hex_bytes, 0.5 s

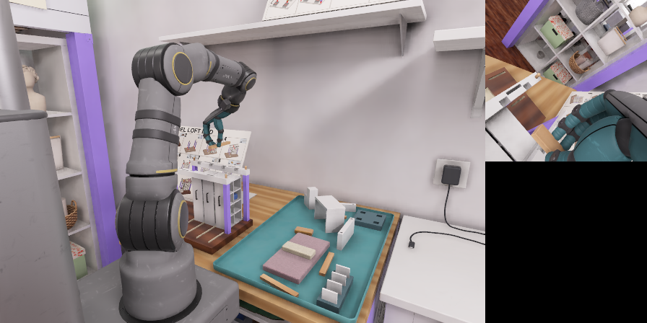R -86 176 883, 7 100 3, -85 4 53, 11, tips 13 29 105, 20 52 105, 5 52 106. Base. Camera 438, 0 26 97, 100 2 0

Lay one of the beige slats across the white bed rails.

9C9B5D9EF7E87F2840FFF800800800800800800800800800800800800
